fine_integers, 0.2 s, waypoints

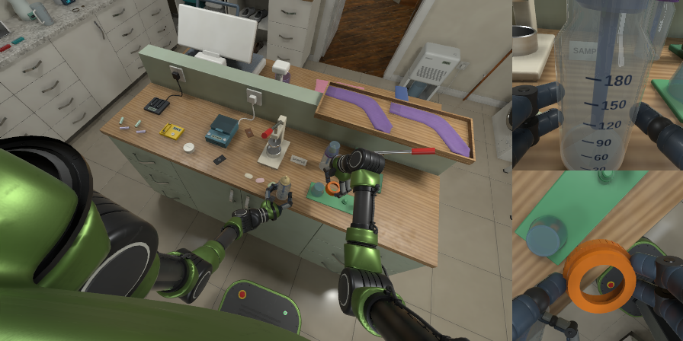R 590 -111 170, -6 -8 -99, -67 -73 10, 47, tips 0 -32 144, 12 32 146, -12 32 146. L 565 74 48, 97 -18 -19, -18 -98 0, 50, tips 0 34 144, 12 -33 146, -12 -34 146. Base. Camera 98 24 948, 50 19 -85, 35 -94 0
58957,-11069,16994,28351,-11078,-453,4743,0,-3220,14443,1152,3216,14621,-1151,3250,14636,56483,7445,4774,23283,-2069,19197,5005,0,3357,14449,1151,-3336,14605,-1151,-3380,14598,0,0,0

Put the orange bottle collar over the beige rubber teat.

57983,-7863,20117,29237,-8154,-416,3249,0,-1897,14118,1151,2131,14421,-1151,2064,14429,56494,7454,4781,23289,-2072,19195,3547,0,138,13345,1152,-363,13703,-1151,-309,13614,4,-12,0
